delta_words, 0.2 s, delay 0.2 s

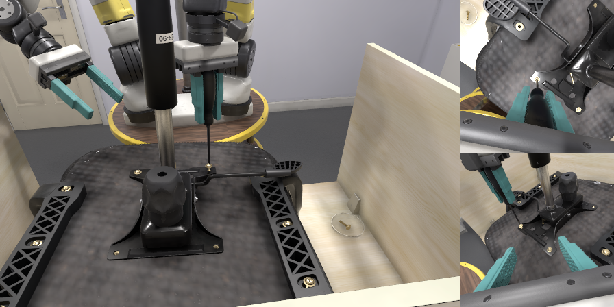R -275 277 606, 73 57 -38, -46 0 -89, 74. L -51 290 571, -3 100 -6, -86 -6 -51, 27. Camera 645, -1 56 83, 100 2 0

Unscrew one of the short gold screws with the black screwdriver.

R right 0 L left 1 tipnear 2 cw 49 tipright 3 close 27
